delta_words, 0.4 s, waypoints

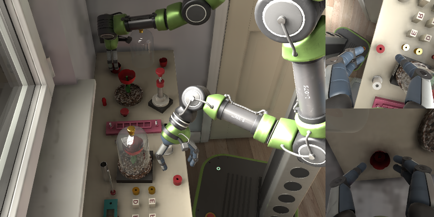R -215 998 1189, 0 100 -2, 5 -2 -100, 61, tips 0 -40 145, 12 38 147, -12 38 147. L 43 963 642, 8 95 -29, -97 0 -26, 71, tips 0 45 145, 12 -44 147, -12 -44 147. Base. Camera 1795, 0 74 67, 100 1 0

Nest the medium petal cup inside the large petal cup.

R down 20 tipaway 0 open 1t500500500i500500500m500500500 L right 0 open 1t500500500i500500500m500500500 B500500500
